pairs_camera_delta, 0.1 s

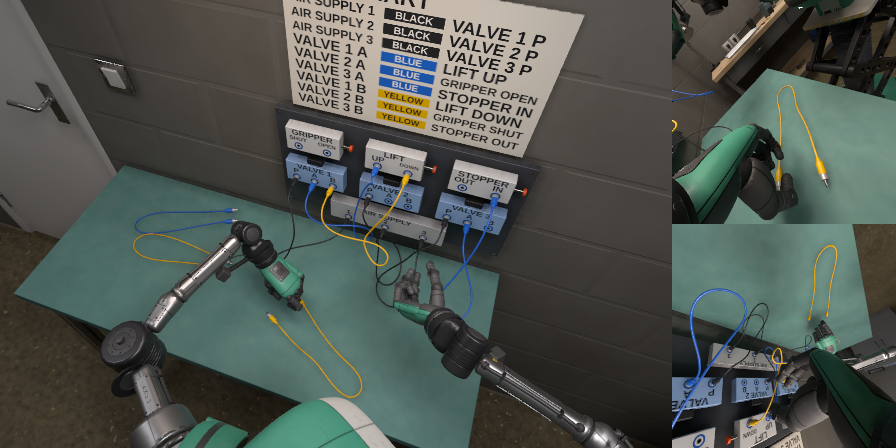R 170 97 932, 8 -81 59, -58 44 69, 29, tips 15 25 125, 24 69 125, 6 69 126, -10 40 66, -21 39 59. L -126 195 1169, 0 59 80, -81 -47 35, 11, tips 17 -28 107, 17 -65 108, 6 -44 72, -10 -41 65, -22 -40 56. Base. Camera 1104, -1 -59 -80

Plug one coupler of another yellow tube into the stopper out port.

R: position x=-41 y=+11 z=+14 rotation rx=-0.1 ry=-4.5 rz=-6.0 thumb thumb_x=+0 thumb_y=+1 thumb_z=+0 index index_x=+0 index_y=-1 index_z=+0 middle middle_x=+0 middle_y=+1 middle_z=+0 ring ring_x=+0 ring_y=+0 ring_z=-1 little little_x=+1 little_y=+0 little_z=-1 | L: position x=+3 y=-4 z=+2 rotation rx=+0.2 ry=-5.3 rz=-7.9 grip=+1 thumb thumb_x=+0 thumb_y=+1 thumb_z=+0 index index_x=+0 index_y=+0 index_z=+0 middle middle_x=+0 middle_y=+0 middle_z=+2 ring ring_x=+0 ring_y=+0 ring_z=+1 little little_x=+0 little_y=+0 little_z=+2
